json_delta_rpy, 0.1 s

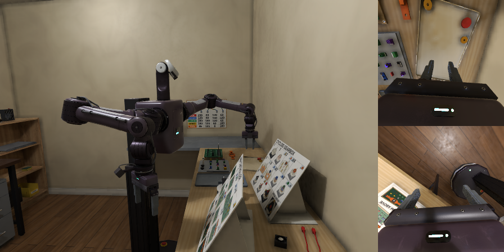R 161 -464 146, 0 0 -100, -84 55 0, 110. L 495 512 127, 0 0 -100, 100 6 0, 36. Base. Camera 536 -1143 545, -28 95 -15, 96 28 -3

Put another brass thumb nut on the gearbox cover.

{"left": {"position": {"x": 1.1, "y": 16.8, "z": -0.2}, "rotation": {"roll": 0.0, "pitch": -0.1, "yaw": 4.2}}}
